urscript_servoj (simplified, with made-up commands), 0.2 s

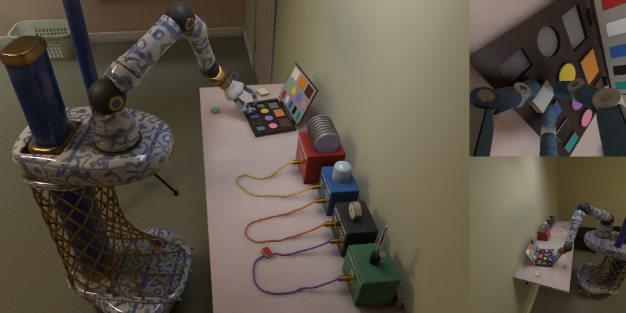R joints -49 55 14 99 78 -40 2, 469 435 39, 66 12 -74, 62 -63 46, 21, tips 0 -19 146, 13 8 145, -17 11 146. Torso joints 588. Base. Camera 572 -1028 1002, -9 76 -65, 99 12 0
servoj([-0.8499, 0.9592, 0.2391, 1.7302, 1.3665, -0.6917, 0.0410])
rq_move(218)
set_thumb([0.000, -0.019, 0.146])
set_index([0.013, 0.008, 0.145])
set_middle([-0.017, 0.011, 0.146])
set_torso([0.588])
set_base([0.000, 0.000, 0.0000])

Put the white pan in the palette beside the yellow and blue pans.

servoj([-0.8553, 0.9665, 0.2365, 1.7267, 1.3574, -0.7007, 0.0578])
rq_move(245)
set_thumb([0.000, -0.015, 0.145])
set_index([0.014, 0.008, 0.145])
set_middle([-0.016, 0.007, 0.145])
